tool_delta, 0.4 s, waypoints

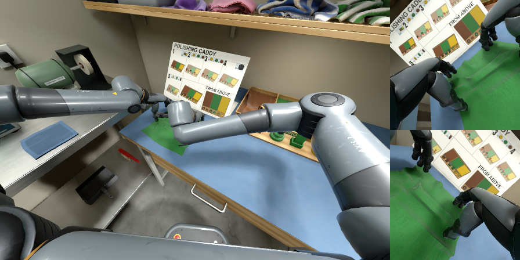R -16 453 417, 2 100 7, 39 -7 92, 72, tips 17 4 125, 28 91 125, 6 94 125, -17 94 121. L -158 435 497, 7 100 6, -63 9 -77, 81, tips 17 2 124, 28 -96 125, 6 -94 125, -17 -94 121. Base. Head 5 49. Camera 1297, 0 75 66, 100 0 0

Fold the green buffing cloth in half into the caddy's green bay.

R501499502500500500505t500496499i500503500m500499500r500500500 L499499500500500500494t500499499i500503499m500500500r500500501 B500500500
